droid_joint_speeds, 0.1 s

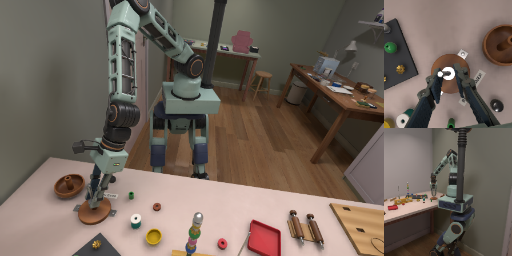R joints 62 49 38 106 -83 35 -88, 496 -359 848, 22 -35 -91, -86 -52 -1, 25. Torso joints 358. Base. Camera 915 -210 1389, -80 24 -55, 21 97 13

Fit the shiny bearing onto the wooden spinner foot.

[-0.03, 0.04, -0.05, 0.00, -0.08, -0.03, 0.08, 0.86, 0.000, 0.000, 0.000, 0.00]
